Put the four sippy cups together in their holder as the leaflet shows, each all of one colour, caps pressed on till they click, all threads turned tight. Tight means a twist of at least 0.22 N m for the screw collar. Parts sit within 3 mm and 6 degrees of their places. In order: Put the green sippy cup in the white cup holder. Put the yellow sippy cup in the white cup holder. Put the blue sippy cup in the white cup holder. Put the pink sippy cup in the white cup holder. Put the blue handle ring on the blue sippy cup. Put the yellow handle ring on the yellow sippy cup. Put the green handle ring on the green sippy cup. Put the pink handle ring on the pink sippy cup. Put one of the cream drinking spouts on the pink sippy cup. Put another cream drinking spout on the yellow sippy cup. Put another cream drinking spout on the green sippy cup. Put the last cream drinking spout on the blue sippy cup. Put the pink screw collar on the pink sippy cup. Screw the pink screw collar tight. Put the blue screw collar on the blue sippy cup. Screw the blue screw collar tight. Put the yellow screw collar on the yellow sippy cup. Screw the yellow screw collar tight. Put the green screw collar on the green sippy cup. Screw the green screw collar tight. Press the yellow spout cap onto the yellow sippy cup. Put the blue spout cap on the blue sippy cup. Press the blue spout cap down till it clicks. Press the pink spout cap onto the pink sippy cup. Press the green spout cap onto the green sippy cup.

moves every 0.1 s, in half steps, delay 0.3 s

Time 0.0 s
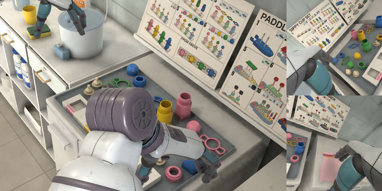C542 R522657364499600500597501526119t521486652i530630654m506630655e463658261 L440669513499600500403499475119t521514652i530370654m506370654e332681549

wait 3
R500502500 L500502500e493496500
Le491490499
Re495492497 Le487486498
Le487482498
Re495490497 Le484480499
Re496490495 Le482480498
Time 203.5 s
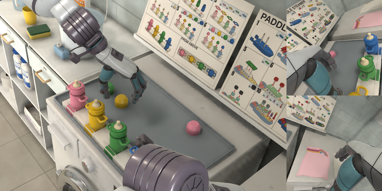C542 R537654331500600500597500526119t521486652i530630654m506630654e436622238 L491695467500600500400500504063t522484653i534401655m509400655e381597533

L502562573501474498500e493528507
L503572554502480501500
L499574531502490501500
L501554513501496498500
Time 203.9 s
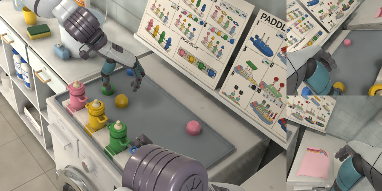C542 R537653331500600500597500526119t521486652i530630654m506630654e436622238 L491702486500600500402500482063t522484653i534401655m509400655e374602537

L499532504
hold
L500500500
hold
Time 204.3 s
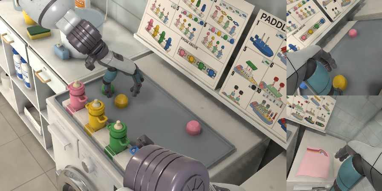C542 R537654331500600500597500525119t521486652i530630654m506630654e436623238 L492716492500600500403500475063t522484653i534401655m509400655e376610537

hold
hold
L501500498
L501500498
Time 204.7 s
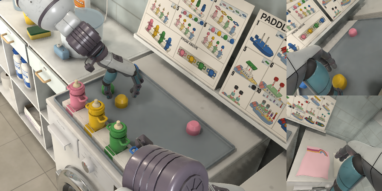C542 R537654331500600500597500526119t521486652i530630654m506630654e436623238 L492716492501600500403501475063t522484653i534401655m509400655e375610537

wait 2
L499526502t500495500i500503500m500504500
L499548502t500492500i500507500m500507500
L497548501t500489500i500510500m500510500
L502522501t500489500i500511500m500511500
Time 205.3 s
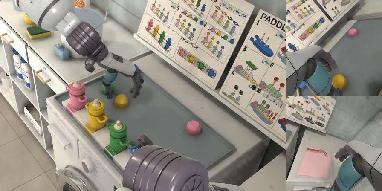C542 R537654331500600500597500526119t521486652i530630654m506630654e436623238 L492716492501600500403501475063t522484653i534401655m509400655e376610537

L500508500t500490500i500510500m500511500
Lt500494499i500503500m500503499
Lt501481495i499508498m499507497
L500498500t503469490i498513496m499513494
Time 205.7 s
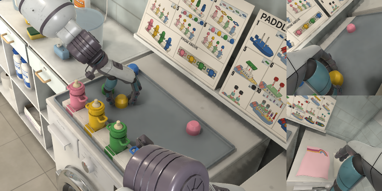C542 R537654331500600500597500526119t521486652i530630654m506630654e436623238 L492723492500600500403500475042t522473654i534411655m509410655e377614537

L499476497t503469490i498515496m499514495e498480499
L497452493t503467489i498519495m500518494
L490428482499498502500
L479424467497496505500t503469490
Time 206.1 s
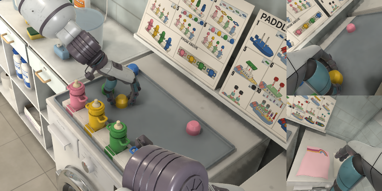C542 R537654330500600500597500526119t521486652i530630654m506630654e436623238 L491724492501600500403501475036t522470653i534413655m509412654e377614537

L474416452496496507500t503470490i498517495
L467420440496496507500t503471491i498516496m499515495
L465424434495496508500t503473492i498514496m499514495e499456494
L463428433495496508500t502474493i498514497m499513496
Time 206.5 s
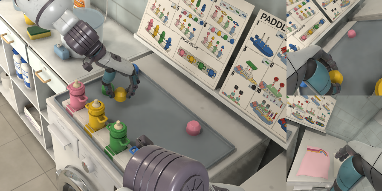C542 R537654331500600500597500526119t521486652i530630654m506630654e436622238 L489709487499600499404499473034t522469653i534414654m509414654e374606538

L466426432495494508500t502476493i498513497
L463434433496494509500m499512496
L465462434496496509500t502477494i499513497
L467498440495496508500
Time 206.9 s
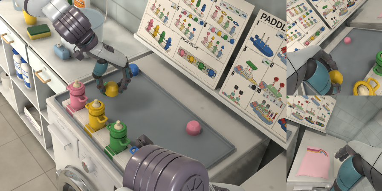C542 R537654331500600500597500526119t521486652i530630654m506630654e436622238 L483696476496600496404495471035t522469653i534414654m509414654e373600537

L479530460e524504489
L492540483498498503500e519508493
L499530494
hold
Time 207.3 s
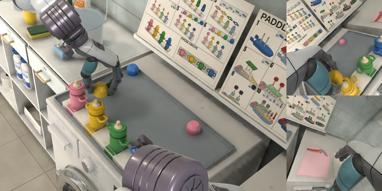C542 R537654330500600500597500526119t521486652i530630654m506630654e436622238 L475688463491599493406489468035t522469653i534414655m508414654e375596535

hold
hold
Lt503474493i498513497
hold
